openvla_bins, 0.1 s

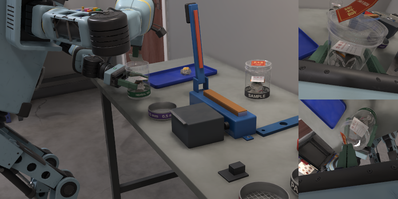R -48 -165 1393, -7 60 80, -12 79 -60, 0. L -35 -64 1443, 90 29 -33, -42 35 -84, 81. Base. Camera 527, -6 -93 -37

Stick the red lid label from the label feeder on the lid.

128 132 129 119 128 129 0 128 128 128 128 128 128 174 128 128 128
